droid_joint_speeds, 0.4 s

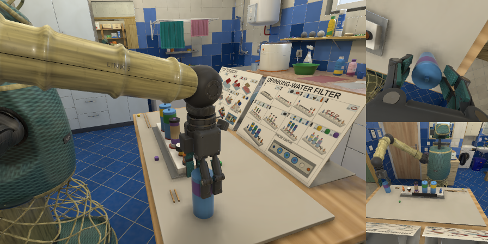R joints 146 48 28 99 -57 -73 8, 730 -413 113, 0 1 -100, 31 -95 0, 74. Torso joints 474. Base. Camera 671 -818 431, 4 93 -37, 100 -6 -5

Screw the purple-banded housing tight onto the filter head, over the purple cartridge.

[0.00, 0.00, 0.00, 0.00, 0.00, 0.00, 0.00, 0.59, 0.000, 0.000, 0.000, 0.000]
